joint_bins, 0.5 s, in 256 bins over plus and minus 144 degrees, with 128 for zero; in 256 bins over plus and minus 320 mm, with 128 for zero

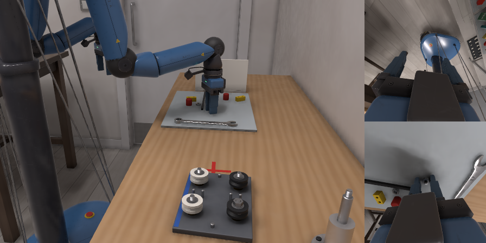R joints 14 5 96 0 -101 5, 454 -306 23, 0 0 -100, -31 -95 0, 27. L joints 10 -24 134 0 -111 -10, 276 250 87, 0 0 -100, 0 -100 0, 94. Torso joints 777. Base. Camera -268 -1132 427, 54 75 -38, 81 -58 0

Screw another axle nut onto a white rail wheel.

128 128 131 128 125 127 0 128 128 128 128 128 128 255 128 128 128 128
